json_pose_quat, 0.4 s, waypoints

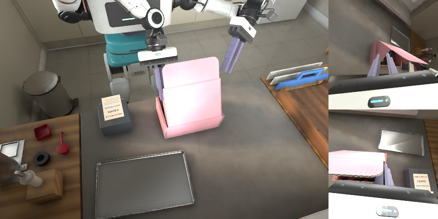R 448 43 922, 59 1 -81, -5 -100 -5, 2. L 412 296 972, 53 -46 -71, 19 -75 63, 22. Base. Camera 867 -68 1473, -54 15 -83, 24 97 2
{"right": {"position": [0.448, 0.043, 0.922], "rotation": [0.015, -0.951, 0.033, -0.307], "gripper": 0.002}, "left": {"position": [0.412, 0.296, 0.972], "rotation": [0.299, 0.907, 0.184, 0.233], "gripper": 0.022}, "base": [0.000, 0.000, 0.000]}

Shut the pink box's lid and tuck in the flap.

{"right": {"rotation": [0.017, -0.951, 0.034, -0.307], "gripper": 0.000}, "left": {"position": [0.412, 0.312, 0.994], "rotation": [0.492, 0.823, 0.277, 0.063]}}
